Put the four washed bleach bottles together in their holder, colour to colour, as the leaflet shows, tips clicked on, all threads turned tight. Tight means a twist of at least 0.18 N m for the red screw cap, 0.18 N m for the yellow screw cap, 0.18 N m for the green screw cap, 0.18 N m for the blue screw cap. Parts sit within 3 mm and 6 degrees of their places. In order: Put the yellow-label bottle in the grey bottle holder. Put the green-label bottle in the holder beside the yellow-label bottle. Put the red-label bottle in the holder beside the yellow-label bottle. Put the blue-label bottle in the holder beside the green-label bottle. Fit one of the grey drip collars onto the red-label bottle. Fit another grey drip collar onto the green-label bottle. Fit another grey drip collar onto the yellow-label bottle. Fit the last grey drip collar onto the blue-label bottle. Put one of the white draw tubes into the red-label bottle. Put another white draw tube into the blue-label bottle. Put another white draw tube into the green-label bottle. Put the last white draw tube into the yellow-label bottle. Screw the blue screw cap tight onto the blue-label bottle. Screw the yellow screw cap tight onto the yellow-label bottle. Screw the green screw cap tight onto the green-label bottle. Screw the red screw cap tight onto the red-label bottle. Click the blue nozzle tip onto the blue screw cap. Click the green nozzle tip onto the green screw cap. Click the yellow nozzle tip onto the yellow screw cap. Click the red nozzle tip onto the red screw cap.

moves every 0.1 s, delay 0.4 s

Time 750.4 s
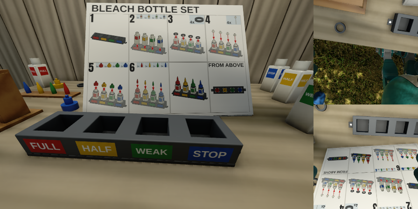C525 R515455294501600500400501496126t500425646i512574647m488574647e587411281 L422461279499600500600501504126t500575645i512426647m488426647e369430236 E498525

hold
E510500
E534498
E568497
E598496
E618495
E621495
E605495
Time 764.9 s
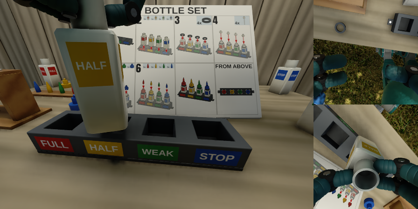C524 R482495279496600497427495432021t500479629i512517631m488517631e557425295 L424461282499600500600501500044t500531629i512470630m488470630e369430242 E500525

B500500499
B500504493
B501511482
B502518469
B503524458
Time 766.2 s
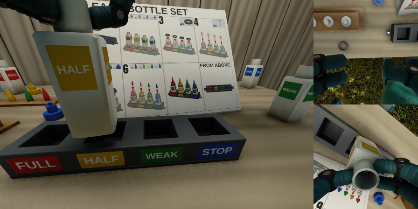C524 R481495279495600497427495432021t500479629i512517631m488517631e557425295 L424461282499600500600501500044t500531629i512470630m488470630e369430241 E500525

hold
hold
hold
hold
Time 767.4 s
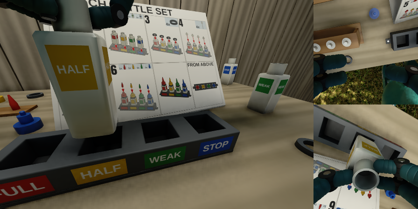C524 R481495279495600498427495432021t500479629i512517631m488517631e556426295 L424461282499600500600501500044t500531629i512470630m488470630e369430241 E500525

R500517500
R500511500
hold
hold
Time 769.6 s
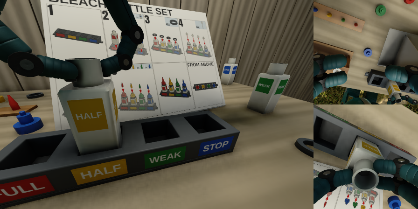C524 R482506279496600497428495431021t500478630i512516631m488517631e555431298 L401462320511599503579489560044t500531629i512470630m488470630e373433255 E500525

L450527513497477503500e502513512
L453527507497479504500e501513511
L456526502497481504500
L461524498497483504500
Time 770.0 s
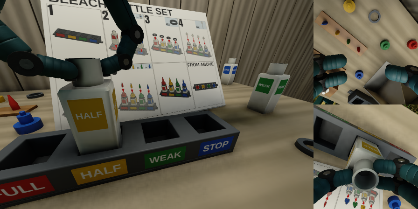C524 R482506279496600497428495431021t500478630i512516631m488517631e555431298 L377473333508600503548493588044t500531629i512470630m488470630e374437261 E500525

L467520496497486503500
L474517495497489503500
L481513495498491503500
L487508496499494502500
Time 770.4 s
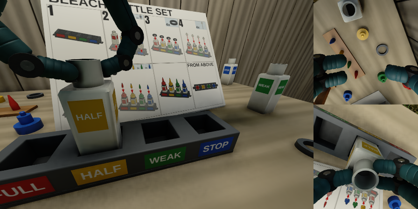C524 R482506279496600497428495431021t500478630i512516631m488517631e555431298 L360483335504600500523499597044t500531629i512470630m488470630e375442265 E500525

hold
L499500500
hold
L500500500
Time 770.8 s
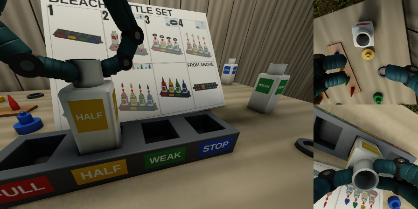C524 R482506279496600497428495431021t500478630i512516631m488517631e555431297 L350489333500600497507503600044t500531629i512470630m488470630e375445267 E500525

hold
R500502500
R500506500
R500508500t500504499i500496498m500496498
R500506500t500501500i500499500m500499500
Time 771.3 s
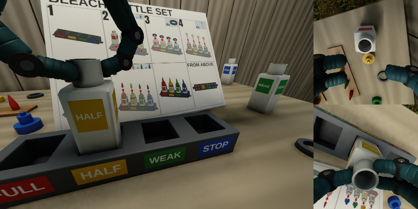C524 R482506279496600497428495431021t500478630i512516631m488517631e555431298 L349490333500600496507504600044t500531629i512470630m488470630e375445267 E500525

R500504500t500498500i500502500m500502500
Rt500497500i500503500m500503500
R500498500t500499500i500501500m500501500
R500492500t500499500i500502500m500501500e502492497
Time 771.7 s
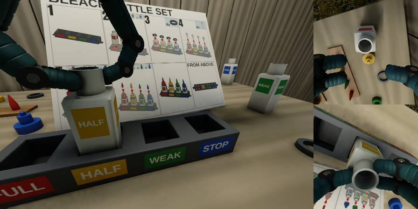C524 R482509279496600497428495431022t500478630i512517631m488517631e554432298 L349490333500600496507504600044t500531629i512470630m488470630e375445267 E500525

R505485502500499500500t500491500i500511500m500510500
R515480506500498500500m500511500
R527480512500497500500t500495500
R539485518500497500500
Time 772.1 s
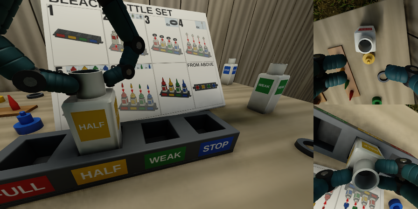C524 R482508279496600497428495431026t500476630i512519631m488519631e554431298 L349490333500600496507504600044t500531629i512470630m488470630e375445267 E500525

R546491521500497500500e550499492
R548495522500497499500
R547497521500497499500
R548499522500497500500
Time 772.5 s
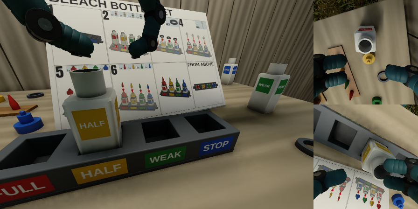C524 R495500285496600497431495428044t500469630i512529631m488530631e568429296 L349490333500600496507504600044t500531629i512470630m488470630e375445267 E500525

R548500522500497500500
R548500522500497499500e542506479
R548500522500497499500e538505477
R547499522501497499500e534506477
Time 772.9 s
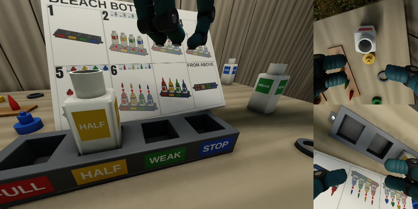C524 R516499294496600497434495425044t500469630i512530631m488530631e590432291 L349490333500600496507504600044t500531629i512470630m488470630e375445267 E500525

R548499522501497499500e531508477
R548499522500497499500e528507477
R548499522500496500500e524506477
R547497522500496500500
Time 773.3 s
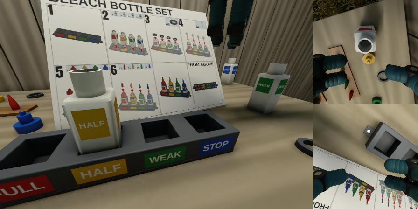C524 R534498302496600497437495422044t500469630i512530631m488530631e607435281 L349490333500600496507504600044t500531629i512470630m488470630e375445267 E500525

R547498521500497499500
R546498521500497499500
R539499518501497499500
R528499513501498499500
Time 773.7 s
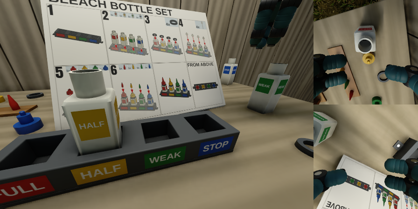C524 R555498312497600496442495419044t500469630i512530631m488530631e618438271 L349490333500600496507504600044t500531629i512470630m488470630e375445267 E500525

R517500508
hold
hold
hold
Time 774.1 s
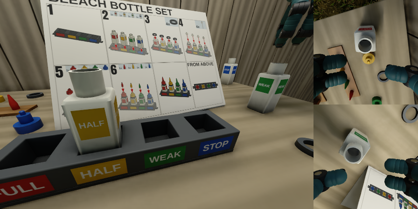C524 R572497319497600497445496417044t500469630i512530631m488530631e623440265 L349490333500600496507504600044t500531629i512470630m488470630e375445267 E500525

hold
R500508501500499500500t500505500i500495500m500495500
R501517501
R501523501t500502499i500499499m500499499e501502500
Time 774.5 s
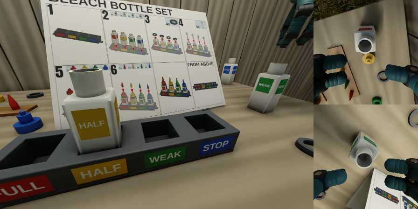C524 R574497320498600497445496417044t500469630i512530631m488530631e623440265 L349490333500600496507504600044t500531629i512470630m488470630e375445267 E500525

R500525501t500503499i500499499m500499499e500503502
R499522501t500501500i500496500m500496500
R500518500t500503500
R501510500t500503500i500495500m500495500
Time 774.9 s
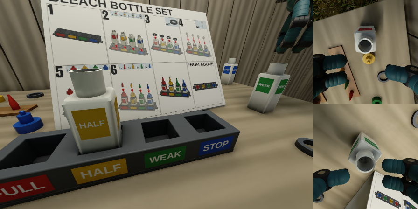C524 R574503320498600496445496416036t500473630i512526631m488527631e623441265 L349490333500600496507504600044t500531629i512470630m488470630e375445267 E500525

Rt500504500i500495500m500495500
R500500500i500495500m500495500
Rt500503500i500495500m500495500
Rt500501500i500495500m500495500
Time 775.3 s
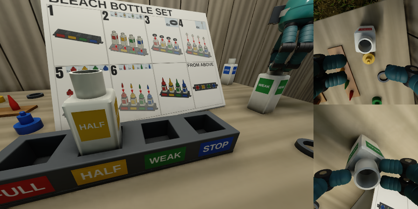C524 R574511321498600497446496416029t500476629i512522631m488522631e623443266 L349490333500600496507504600044t500531629i512470630m488470630e375445267 E500525

Rt500500499i500499499m500499499
Rt500503497i500498498m500497498
Rt500507496i500496497m500496497
Ri500495498m500495498
Rt500508498i500494498m500494498
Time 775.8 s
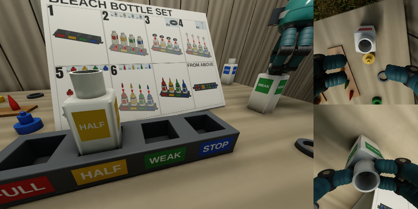C524 R574511321498600497445496416023t500478630i512517631m488518631e623443266 L349490333500600496507504600044t500531629i512470630m488470630e375445267 E500525

R500498499m500493498
R497495498i500493497
R492491496500501500500t500507497i500493497m500493497
R479489490
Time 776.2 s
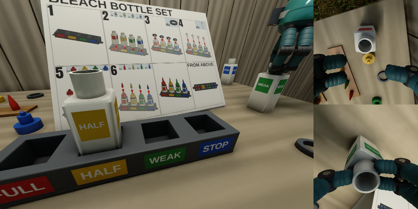C524 R574511321498600497445496416022t500479628i512517630m488518630e623443266 L349490333500600496507504600044t500531629i512470630m488470630e375445267 E500525

R467487484500501501500
R459485479
R455484477499501500500e486489514
R454483477499502500500e481486517
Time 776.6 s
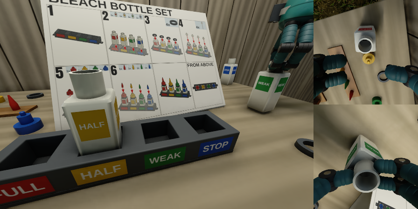C524 R571509319498600497445496417021t500479629i512517631m488518631e623442267 L349490333500600496507504600044t500531629i512470630m488470630e375445267 E500525

R454483477
R454484476500501501500
R454486476500502501500
R453490476
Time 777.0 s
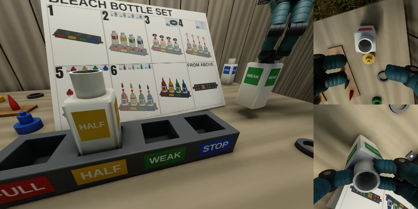C524 R553502310497600497444496418021t500479629i512517631m488518631e616438273 L349490333500600496507504600044t500531629i512470630m488470630e375445267 E500525

R452494476499502501500e464487521
R451497475e460486520
R452499476e457488519
R453501476500502501500
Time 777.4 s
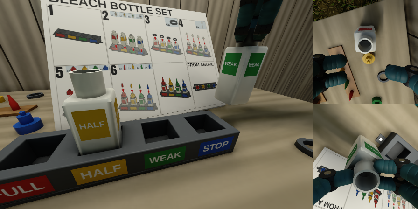C524 R533495300497600497441496419021t500479629i512517631m488518631e605433282 L349490333500600496507504600044t500531629i512470630m488470630e375445267 E500525

R457502478
R469506484
R483508491500501500500
R493506496
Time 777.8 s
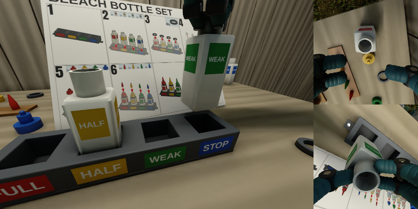C524 R510494288496600497439495421021t500479629i512517631m488518631e586428291 L349490333500600497507503600044t500531629i512470630m488470630e375445267 E500525

hold
R500501501499500501500
R501500501
hold
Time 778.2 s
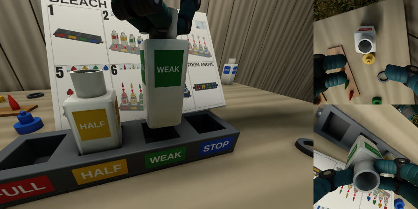C524 R500497283496600497438495422021t500479629i512517631m488518631e576428294 L349490333500600496507504600044t500531629i512470630m488470630e375445267 E500525

R500501500 L500501500
R500505500501499500500 L499508500499500500500
R501510500 L497516499t500494500i500504500m500504500
R501512500 L496525499i500505500m500505500
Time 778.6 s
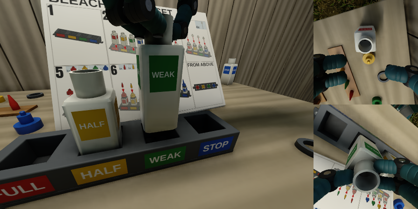C524 R500497284495600496438494422021t500479629i512517631m488518631e577428294 L349490333500600496507504600044t500531629i512470630m488470630e375445267 E500525

R501513499e499504502 L495531499
R500515499e497503502 L496530499t500499500i500501500m500501500
R500515500 L498525499i500503500m500503500
R500510501 L499521499t500498500i500504500m500504500
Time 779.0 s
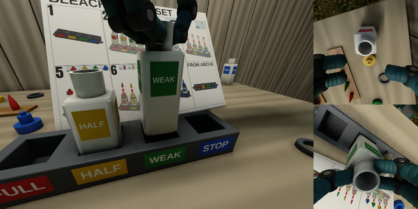C524 R501500284496600497439495421021t500479629i512517631m488518631e576430295 L348494332500600495507505600040t500529629i512472630m488472630e374447266 E500525

L500516500t500497500i500504500m500504500
R500500500 L500509500t500496500i500504500m500504500
Lt500496500i500504500m500504500
Li500504501m500504501
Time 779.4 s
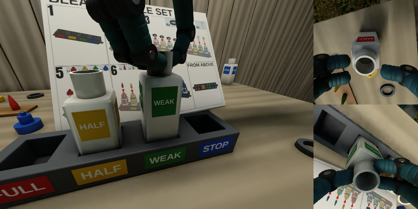C524 R501506283496600497439495421021t500479629i512517631m488518631e576432296 L347507332500600495507505600034t500526629i512475630m488475630e373451265 E500525

Lt500502500i500504501m500500501
Li500505500m500499500
Li500505500
Rm500492496 Lt500499499i500501499m500501499
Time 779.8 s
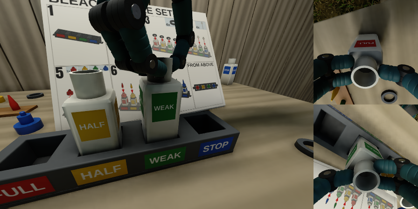C524 R501507283495600497439495421021t500479629i512517631m488518631e576432296 L346510332500600496507504600025t500522630i512480630m488480630e373452265 E500525

Lt500495499i500501499m500503499
L500499500t500494498m500504499
R500504500 L501494499i500502499
R500507500t500505498i500495498m500494497 L504487497500501500500i500503499m500504499
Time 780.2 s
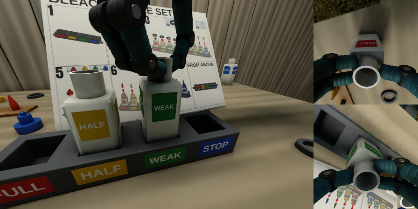C524 R501507283495600497439495421021t500479629i512517631m488518631e576432296 L346510332500600496507504600026t500525630i512485631m488479631e373452265 E500525

R500507500t500502499i500498499m500498499 L513479489500502500500t500496498i500504498m500505498
R500505500t500499500i500501500m500501500 L523474481500503500500t500495498
R500503499t500498500i500502500m500502500 L533473474500503500500i500505498m500506498
R500500499t500497500i500504500m500504500 L540476472499503499500t500494498
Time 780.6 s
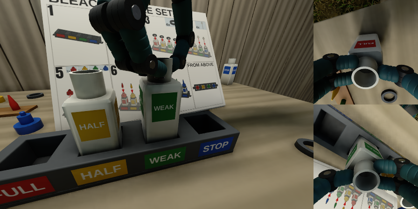C524 R501508284495600497439495421021t500479629i512517631m488518631e575433296 L347508332500600496507504600022t500522629i512484630m488481631e372451264 E500525

R500495500t500496500i500505500m500504500 L544479474499503499500t500493498i500506498m500507498
R502490501t500494500i500507500m500507500 L548483476499504499500t500492497i500506497m500507497
R509486502501499499500t500496500m500505500 L550486478499504499500
R518483503t500499500 L552488479499503499500
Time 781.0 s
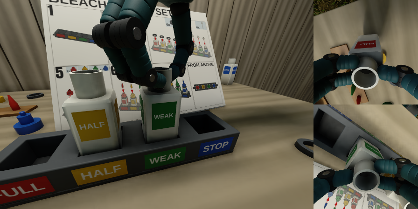C524 R501510283495600497439495421025t500477629i512519631m488520631e575434297 L358498323499600496511504599021t500521629i512485630m488481630e367444251 E500525

R531484504 L553490481499503499500
R542486506500501499500e544494480 L553490482499503499500
R547488508 L553491482499503499500
R548488508501500498500 L554491481499504499500
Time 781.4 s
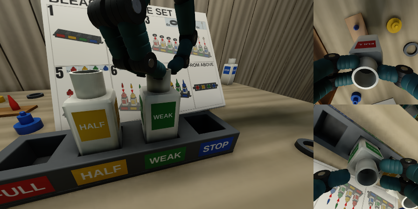C524 R505504284496600498439496420037t500472629i512526631m488526631e580431294 L381490311499600495517505598021t500521629i512485631m488481631e366442243 E500525

R547490508 L553491481499504499500
R547492507501500498500 L552491481499503499500
R546493507e537503467 L552491480499503499500
R542492507 L552491480499504499500
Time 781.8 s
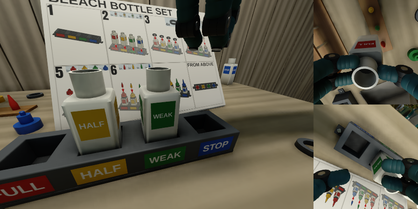C524 R521499287497600498439497421036t500473629i512526631m488526631e600430284 L401487304498600495521505598021t500521629i512485631m488481631e366441245 E500525

R532495505501500499500 L552492481500504499500e516491528
R522498504 L553493484500504499500
R511500502 L553496490499505499500
R503500501 L551500497499505499500
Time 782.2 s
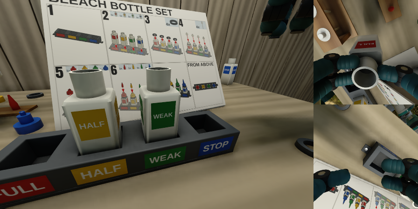C524 R542495290499600499439499421036t500473629i512526631m488526631e616432270 L424483296498600495526505596021t500521629i512485631m488481631e370439254 E500525

L540504503499503499500
L526505506499502499500
L512503504t500493497i500506497m500508496
L504501502
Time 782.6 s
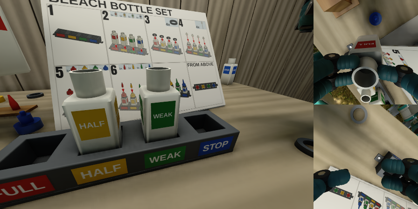C524 R550494291499600500439500421036t500473629i512526631m488526631e620434266 L447481290498600495533505594021t500521629i512485631m488481631e381436271 E500525

hold
hold
L499500500
B500497505
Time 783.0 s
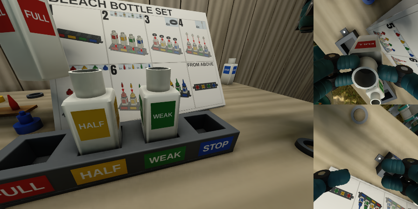C524 R550494291500600500439500421036t500473629i512526631m488526631e620433266 L456482292499600494535506593021t500521629i512485631m488482631e387436277 E500525

B500492512
B501486521
B502480529
B502475537
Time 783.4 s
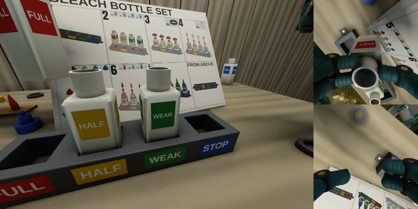C524 R550494291500600500439500421036t500473629i512526631m488526631e620433266 L456482292499600494535506593021t500521629i512485631m488482631e387436277 E500525

B502472543
B502469547
B503466551
B503465554
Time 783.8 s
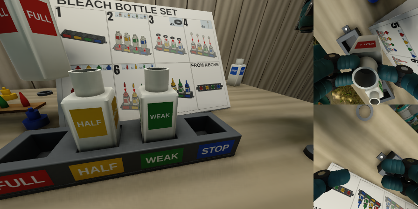C524 R550494291500600500439500421036t500473629i512526631m488526631e620433266 L456482292499600494535506593021t500521629i512485631m488482631e386436276 E500525

B503465555
B503465554
B503466552
B503468548
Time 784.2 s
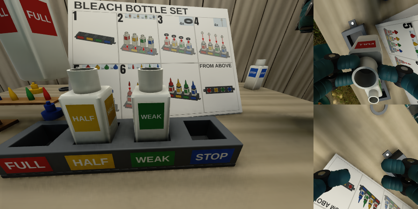C524 R550494291500600500439500421036t500473629i512526631m488526631e620433266 L456482292499600494535506593021t500521629i512485631m488482631e386436277 E500525

B503472543
B502476537
B501480530
B501486522
